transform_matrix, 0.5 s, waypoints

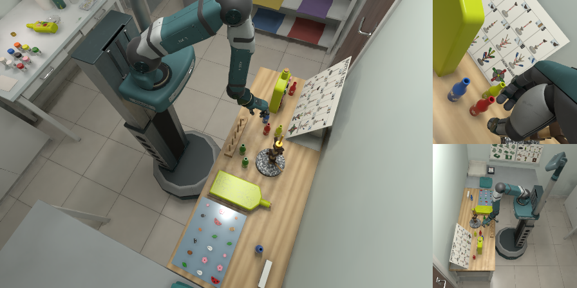R 443 169 193, -4 2 -100, 94 33 -3, 24, tips 15 27 124, 21 66 126, 4 66 125. Base. Camera 550 -421 1163, -21 35 -91, 91 41 -6
matrix: -0.330 0.943 -0.035 0.443 0.944 0.331 0.017 0.169 0.028 -0.028 -0.999 0.193; gripper: 0.024; thumb: 0.015 0.027 0.124; index: 0.021 0.066 0.126; middle: 0.004 0.066 0.125
base: 0.000 0.000 0.000

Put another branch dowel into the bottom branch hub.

matrix: -0.429 0.904 0.003 0.364 0.904 0.429 0.002 0.161 0.001 0.004 -1.000 0.129; gripper: 0.025; middle: 0.005 0.066 0.125
